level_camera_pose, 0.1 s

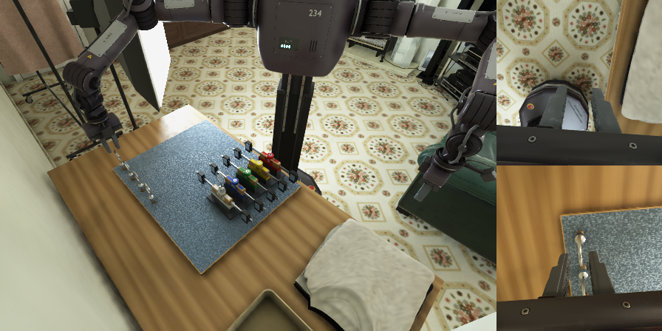R -498 656 714, 0 100 0, 71 0 70, 22. L 513 614 472, 0 100 0, -72 0 -70, 29. Base. Camera 1542, 0 73 69, 100 0 0
R375664429500600500571500570022 L628653368500600500428500430029 B500500500

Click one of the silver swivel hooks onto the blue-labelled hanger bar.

R375666429500600500572500569022
